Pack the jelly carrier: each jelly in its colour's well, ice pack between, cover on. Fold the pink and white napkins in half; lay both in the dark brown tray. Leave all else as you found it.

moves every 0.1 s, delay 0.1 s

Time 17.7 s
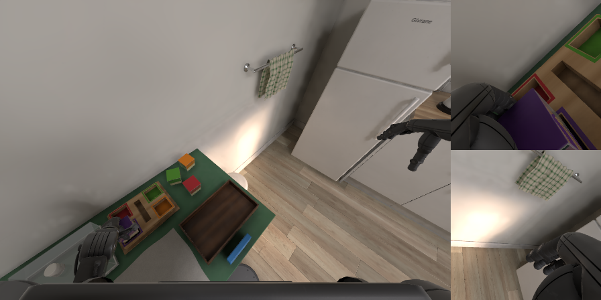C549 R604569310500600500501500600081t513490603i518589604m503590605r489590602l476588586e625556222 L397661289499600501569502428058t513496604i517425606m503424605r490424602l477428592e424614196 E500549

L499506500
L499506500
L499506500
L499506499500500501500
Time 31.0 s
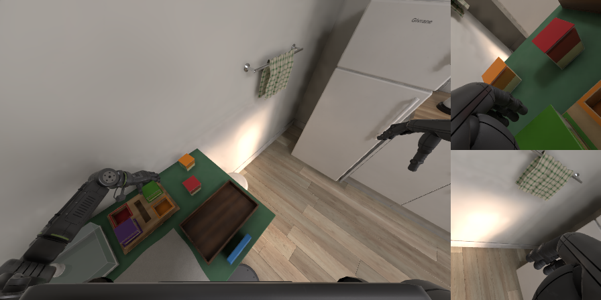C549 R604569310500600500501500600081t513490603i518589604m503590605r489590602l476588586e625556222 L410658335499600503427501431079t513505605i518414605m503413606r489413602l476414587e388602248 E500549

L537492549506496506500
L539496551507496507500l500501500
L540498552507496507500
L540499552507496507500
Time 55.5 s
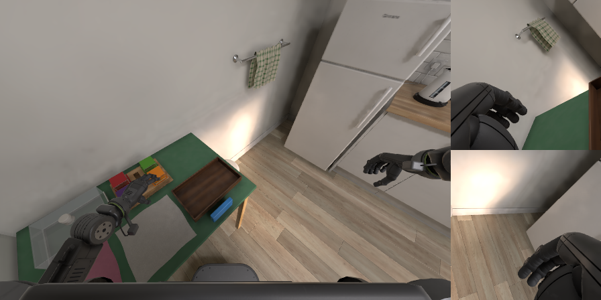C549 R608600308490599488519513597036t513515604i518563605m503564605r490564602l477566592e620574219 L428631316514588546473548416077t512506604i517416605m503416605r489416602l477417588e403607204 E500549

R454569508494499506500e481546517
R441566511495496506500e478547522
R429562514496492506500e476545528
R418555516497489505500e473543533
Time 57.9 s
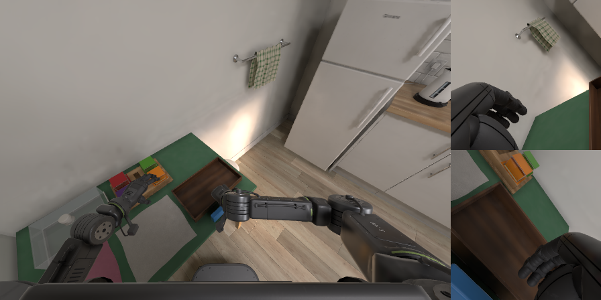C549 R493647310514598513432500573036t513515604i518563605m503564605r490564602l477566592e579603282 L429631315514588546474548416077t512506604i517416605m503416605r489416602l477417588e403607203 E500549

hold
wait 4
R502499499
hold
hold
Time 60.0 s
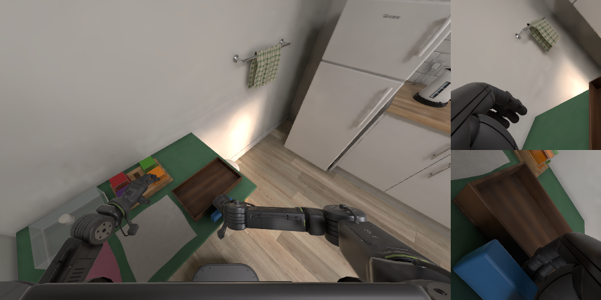C549 R494667310515598513431500573024t513520604i518557605m503557605r490557602l477560592e577608277 L429631316514588546474548416077t512506604i517416605m503416605r489416602l477417588e403607203 E500549

Rt500504500i500495500m500495500r500495500l500494500
Rt500502500i500498500m500499500r500495500l500494500
Rt501510498i500496499m500499499r500498499
Rt501517495i500493497m500498498r500497499
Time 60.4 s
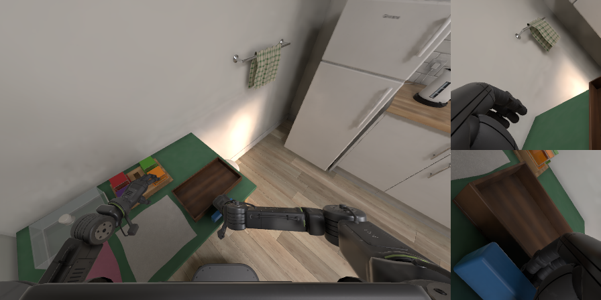C549 R494667310514598513431500573020t513521605i518553606m503553606r489552603l476553592e577608277 L429631315514588546473548416077t512506604i517416605m503416605r489416602l477417588e403607203 E500549

Rt501519494i500492497m500497498
Rt501519494i499489496m500494498l500498500
R501493501l500497500
R503482503501499500500t501517495
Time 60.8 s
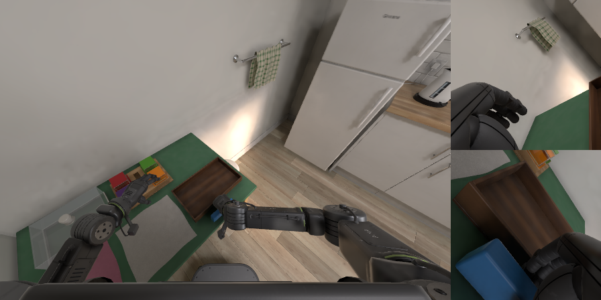C549 R494667310515598513431500573018t513524604i518554605m503553605r489552603l476551592e577608277 L428631315514588546473548416077t512506604i517416605m503416605r489416602l477417588e403607203 E500549

R507471512501496500500l501499500
R512464524501492500500
R518464537500489500500t499518494
R522468546500486500500e523460525
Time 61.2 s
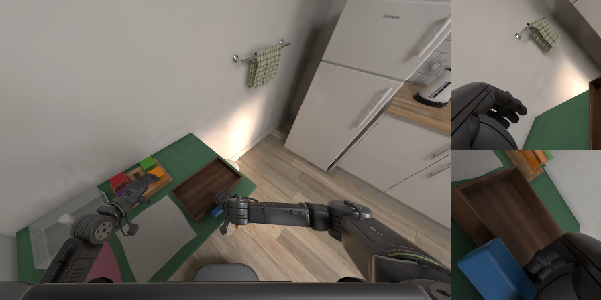C549 R496660314514598515429500570017t514523604i517554605m503553605r489551602l477549592e580604280 L429631316514588546474548416077t512506604i517416605m503416605r489416602l477417588e403607203 E500549

R525474552500484500500e522457525
R527480555500482500500e518456524
R527483556500482501500
R527485557500482501500
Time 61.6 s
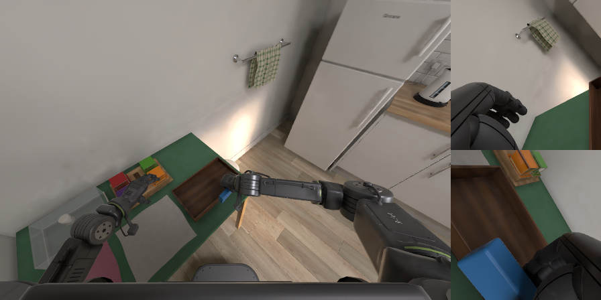C549 R503651329512598516417501556017t514524604i517554605m503553605r489551602l477549592e587591287 L428631315514588546473548416077t512506604i517416605m503416605r489416602l477417588e403607203 E500549

R527485557500483501500
R527485557501483501500
R525485553501485501500t498518495m501496499
R522487547501487501500
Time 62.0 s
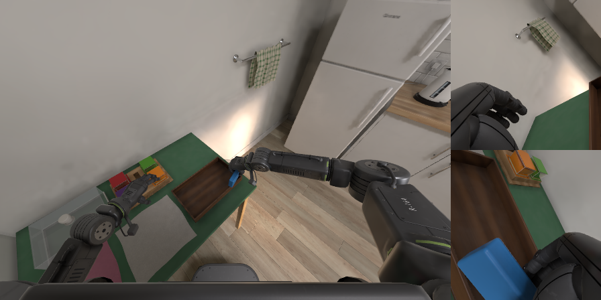C549 R512647348508598518408501539017t514524604i517554605m503553605r489551602l477549592e588578294 L428631315514588546473548416077t512506604i517416605m503416605r489416602l477417588e403607203 E500549

R517489538501489500500
R513492527501491500500t498518494m500495498l500498499
R508494518501494500500
hold
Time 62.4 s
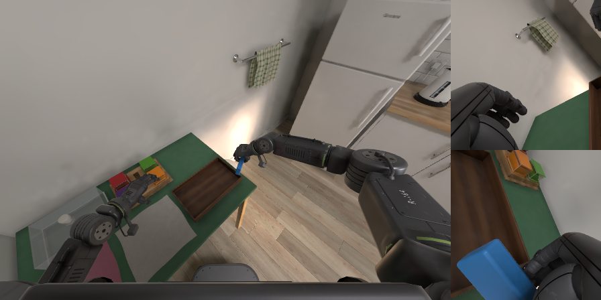C549 R518644361505598519403500526017t513523605i517554605m504553605r489551602l477549592e585575297 L428631315514588546473548416077t512506604i517416605m503416605r489416602l477417588e403607203 E500549

R502498503
hold
hold
hold
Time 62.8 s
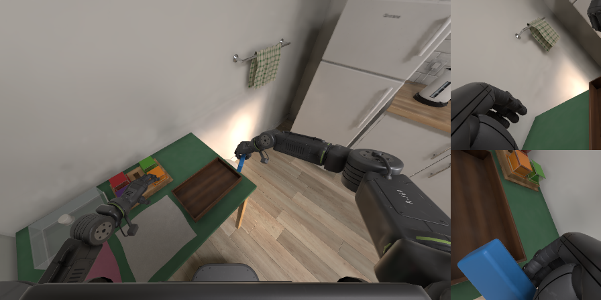C549 R519643364505598520403500523017t513523605i517554605m503553605r489551602l477549592e584575298 L428631315514588546473548416077t512506604i517416605m503416605r489416602l477417588e403607203 E500549

hold
B501499505
B503498514
B505497524
B507496533
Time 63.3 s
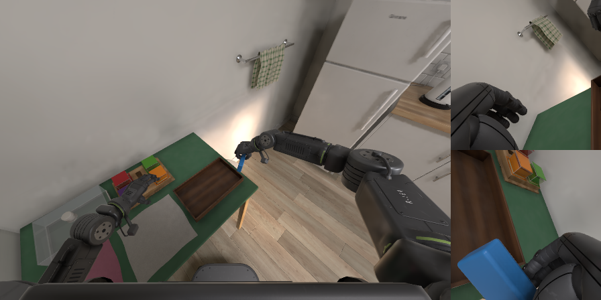C549 R519643364505598520403500523017t513523605i517554605m503553605r489551602l477549592e584575297 L428631315514588546473548416077t512506604i517416605m503416605r489416602l477417588e403607204 E500549

Rt497518494r501497499l501500500 B509495542
B511495550
B513494558
B514493564
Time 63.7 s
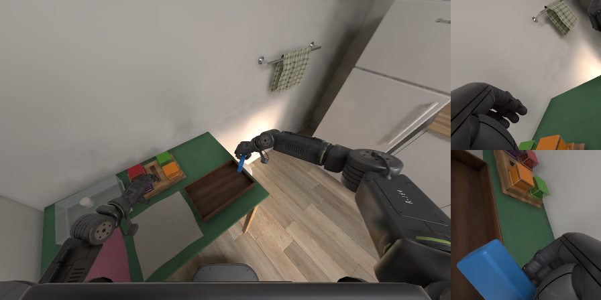C549 R519644364505598520403500523017t513523605i517553605m503553605r490551602l477549592e585575295 L428631315514588546473548416077t512506604i517416605m503416605r489416602l477417588e402607205 E500549

B515492570
B516492574
B517491578
B517491580
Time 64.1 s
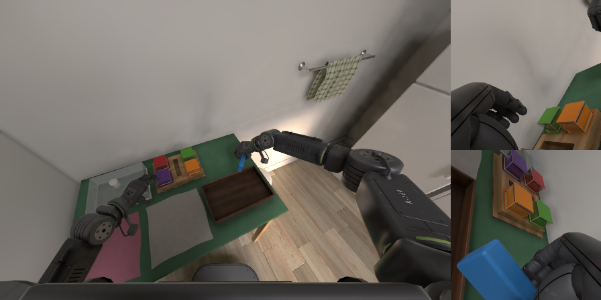C549 R519644364505598520403500523017t513523605i517553605m503553605r490551602l477549592e585575294 L428631315514588546473548416077t512506604i517416605m503416605r489416602l477417588e402607205 E500549

B518491581
B518491580
B517492578
B516492575
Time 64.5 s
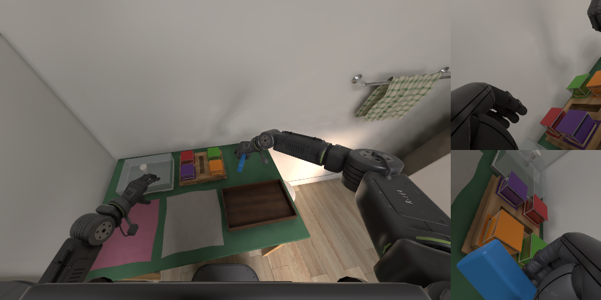C549 R519644364505598520403500523017t513523605i517553605m503553605r490551602l477549592e585575294 L428631315514588546473548416077t512506604i517416605m503416605r489416602l477417588e402607205 E500549

B516492572
B515492567
B513493560
Rr500498499l499500500 B511494553
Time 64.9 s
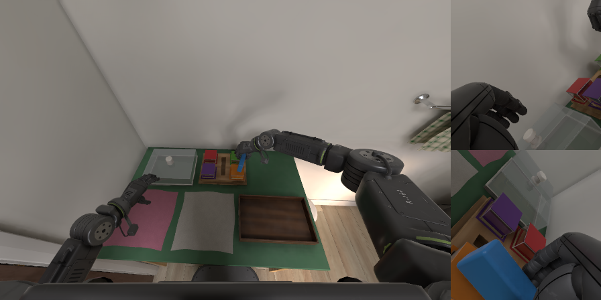C549 R519644364505598520403500523017t513523605i517553605m503553605r490551602l477549592e585575295 L428631315514588546473548416077t512506604i517416605m503416605r489416602l477417588e402607204 E500549

B510495546
B508496537
B506497527
B504498518
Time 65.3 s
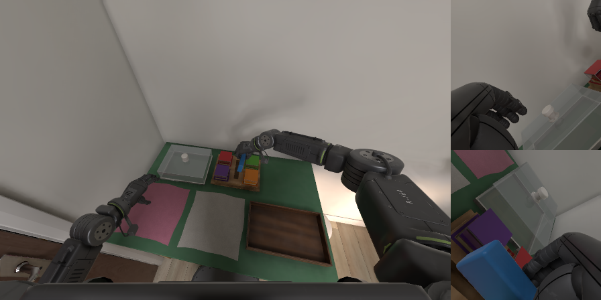C549 R519644364505598520403500523017t512523605i517553605m503553605r490552602l476550592e585575296 L428631315514588546473548416077t512506604i517416605m503416605r489416602l477417588e403607203 E500549

Rl501498500
hold
hold
hold
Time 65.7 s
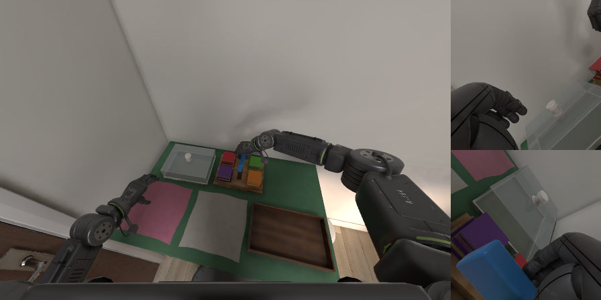C549 R519644364505598520403500523017t512523605i517553605m503553605r490552602l477550592e584575298 L428631315514588546473548416077t512506604i517416605m503416605r489416602l477417588e403607203 E500549

hold
R499509500499497499500
R498518500497495497500
R497527499496493496500
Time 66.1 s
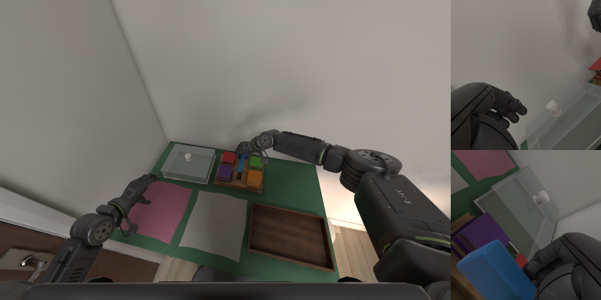C549 R519645364505598519402501522017t512523605i517553605m503553605r490552602l477550592e583576298 L428631315514588546473548416077t512506604i517416605m503416605r489416602l477417588e403607203 E500549

R497529499496493495500
R497526499497494496500
R498520499498496497500
R499512498
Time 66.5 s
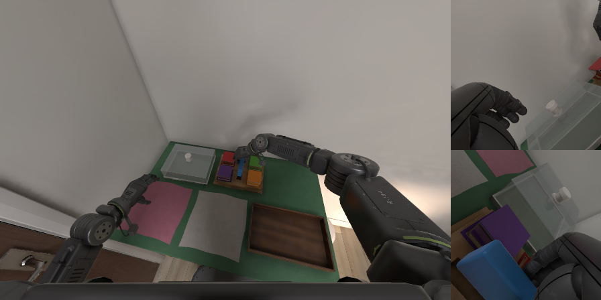C549 R518654364508598515401506515017t512523605i517553605m503553605r490552602l477550592e576581299 L428631315514588546473548416077t512506604i517416605m503416605r489416602l477417588e403607203 E500549

R500506499499499499500
R501501499
hold
hold
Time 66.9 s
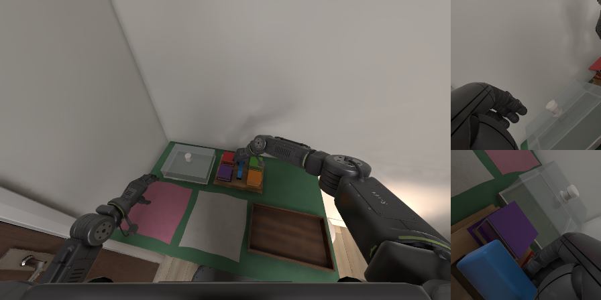C549 R518657364509599514401507513017t512523605i517553605m503553605r490552602l477550592e573583299 L428631315514588546473548416077t512506604i517416605m503416605r489416602l477417588e403607203 E500549

hold
R500500499501500500500t498518493i501490497m500496499
R501502499
R501503498501500499500
R501503498
R501504498
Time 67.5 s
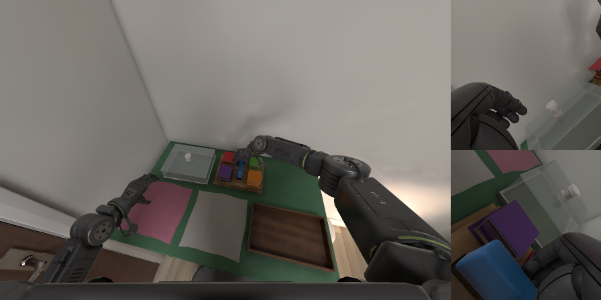C549 R518657364510598515401508513018t512523604i518553605m503553605r490552602l477550592e573583299 L428631315514588546473548416077t512506604i517416605m503416605r489416602l477417588e403607203 E500549

R500505499
R500505499
R500505499
R501505499
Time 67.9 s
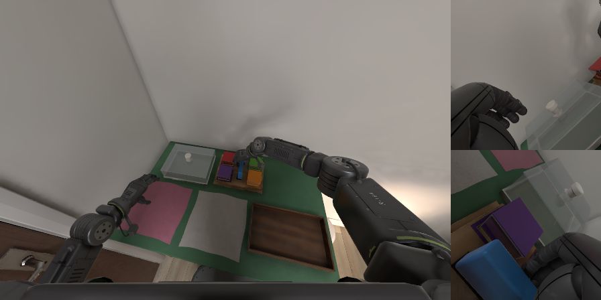C549 R518659364510598515401508513018t512523604i519553605m503553605r490552602l477550592e572584299 L428631315514588546473548416077t512506604i517416605m503416605r489416602l477417588e403607203 E500549

R501505499
R501505499
R500506499
R500506499
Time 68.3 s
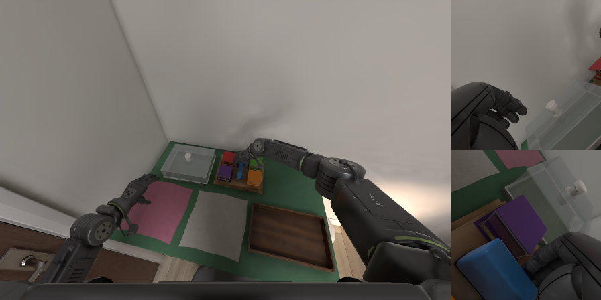C549 R518661364510598515401508513017t513523604i519554605m503553605r490552602l477550592e571585299 L428631315514588546473548416077t512506604i517416605m503416605r489416602l477417588e403607203 E500549

R500506498
R501507497
R501506497
R500498498t500518494i499490497m501495498r500498500l501499499
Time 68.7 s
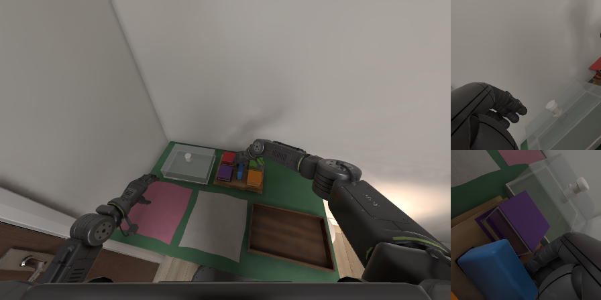C549 R518663365510598515401508514018t511523604i518553605m503553606r490552602l477549592e570586299 L428631315514588546473548416077t512506604i517416605m503416605r489416602l477417588e403607203 E500549

R500498497
hold
hold
Rt502519494r500497499l501501500
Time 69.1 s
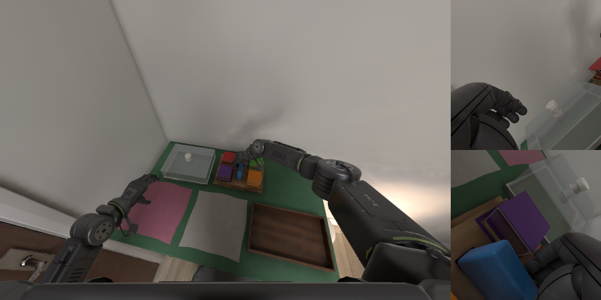C549 R518663364510598515401508514018t511523604i518553605m504553606r489552603l477548591e570586299 L428631315514588545474548416077t512506604i517416605m503416605r489416602l477417588e403607203 E500549

hold
R500499497501500500500
R500499496502500499500
R500500495503501499500
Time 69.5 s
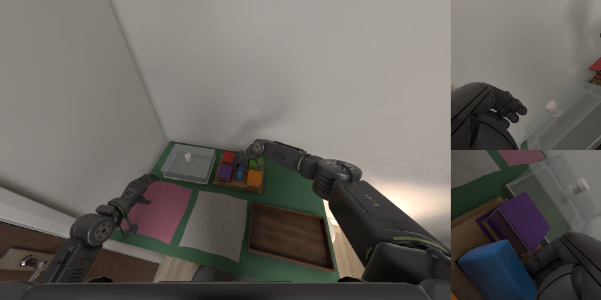C549 R518663364510598516401508514018t511523604i518553605m504553606r489552603l478549591e570586299 L428631315514588546473548416077t512506604i517416605m503416605r489416602l477417588e403607203 E500549

R500500495504501498500
R500500495505502498500
R500500495505501498500
R500500495505502498500
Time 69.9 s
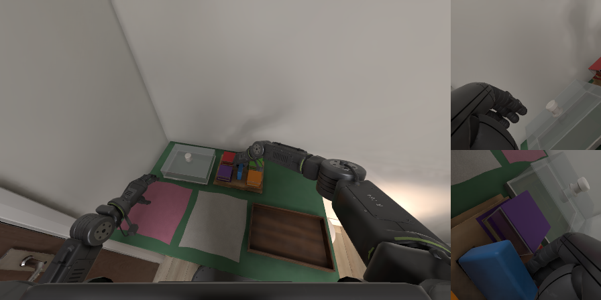C549 R518663364512597519402509515018t511523604i518553605m504553606r489552603l478549591e572585298 L428631315514588546473548416077t512506604i517416605m503416605r489416602l477417588e403607203 E500549

R500500495505501499500t503519494m500495498l499501500
R500500494505501499500
R500500494505501499500
R500501494505502498500
